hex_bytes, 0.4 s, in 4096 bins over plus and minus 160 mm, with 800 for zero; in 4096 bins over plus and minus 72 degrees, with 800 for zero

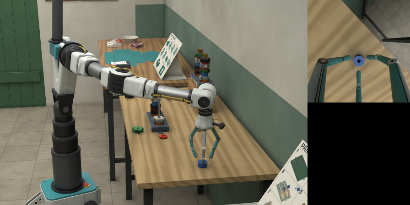R 215 875 1697, 0 100 0, -93 0 -38, 59, tips 0 -36 200, 32 18 200, -31 18 199. Base. Camera 917, 0 34 94, 100 0 0

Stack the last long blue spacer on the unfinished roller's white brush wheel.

7FA7F98B8800800800C1A8008347FC7BE7E67FE83B7E67FE800800800
